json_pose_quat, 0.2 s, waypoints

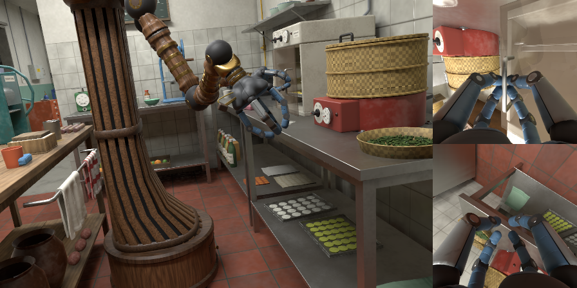R 447 -789 682, 49 -26 -83, 36 93 -9, 30, tips 0 -25 179, 24 0 179, 0 24 179, -24 0 179. L 718 -164 771, 82 -55 -18, 29 66 -70, 13, tips 0 17 177, 16 0 177, 0 -16 177, -15 0 176. Camera 136 -1750 877, 13 97 -22, 98 -15 -11
{"right": {"position": [0.447, -0.789, 0.682], "rotation": [0.275, 0.162, 0.943, -0.092], "gripper": 0.030, "thumb": [0.000, -0.025, 0.179], "index": [0.024, 0.000, 0.179], "middle": [0.000, 0.024, 0.179], "ring": [-0.024, 0.000, 0.179]}, "left": {"position": [0.718, -0.164, 0.771], "rotation": [0.495, -0.076, 0.764, -0.407], "gripper": 0.013, "thumb": [0.000, 0.017, 0.177], "index": [0.016, 0.000, 0.177], "middle": [0.000, -0.016, 0.177], "ring": [-0.015, 0.000, 0.176]}}

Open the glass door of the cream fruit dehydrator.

{"right": {"position": [0.447, -0.783, 0.666], "rotation": [0.252, 0.108, 0.959, -0.069], "index": [0.025, 0.000, 0.179], "middle": [0.000, 0.025, 0.179], "ring": [-0.025, 0.000, 0.179]}, "left": {"position": [0.677, -0.156, 0.771], "rotation": [0.474, -0.043, 0.771, -0.424], "gripper": 0.000, "thumb": [0.000, 0.005, 0.170], "index": [-0.003, 0.000, 0.166], "middle": [0.000, 0.002, 0.166], "ring": [0.003, 0.000, 0.166]}}
